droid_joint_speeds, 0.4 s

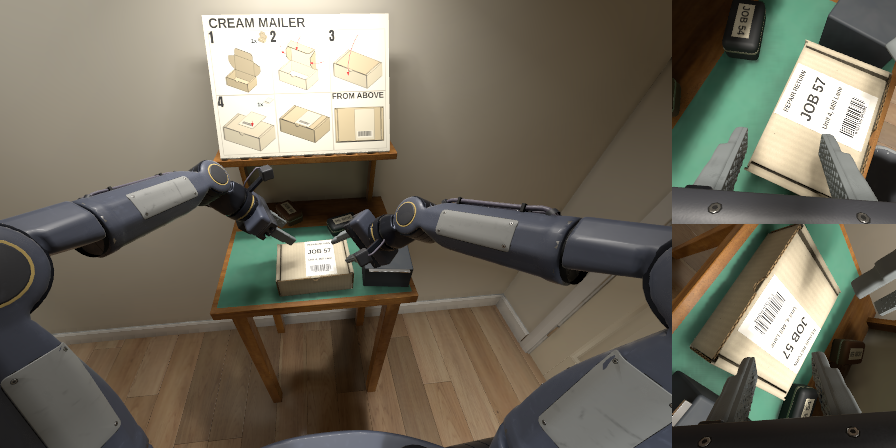R joints -6 13 9 111 12 28 40, 483 -66 135, 44 52 -73, 47 56 68, 45. L joints -4 28 8 85 10 52 115, 552 72 140, 23 -55 -80, -93 -37 -1, 59. Torso joints 435. Camera 56 -8 596, 74 -7 -66, -9 -100 0

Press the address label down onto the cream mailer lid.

[0.41, -0.14, 0.00, -0.17, 0.32, 0.46, -0.65, 0.03, 0.29, -0.31, -0.09, 0.17, 0.16, 0.05, -0.16, 0.00, 0.000]
